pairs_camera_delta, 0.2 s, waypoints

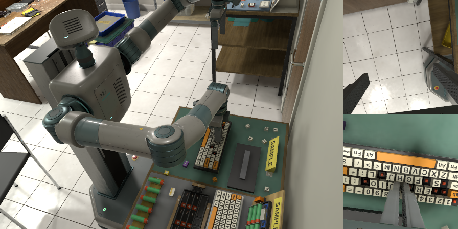R 205 101 1180, 13 70 70, 34 -69 63, 7. L 234 -374 1333, 13 70 70, -38 69 -62, 128. Base. Camera 972, -13 -70 -70

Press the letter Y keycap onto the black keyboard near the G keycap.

R: position x=+2 y=+11 z=+11 rotation rx=+0.2 ry=+0.1 rz=-0.1 grip=+2 | L: position x=+0 y=+0 z=+0 rotation rx=+0.0 ry=+0.1 rz=-0.1 | base forward=+0 left=+0 turn_left=+0.0
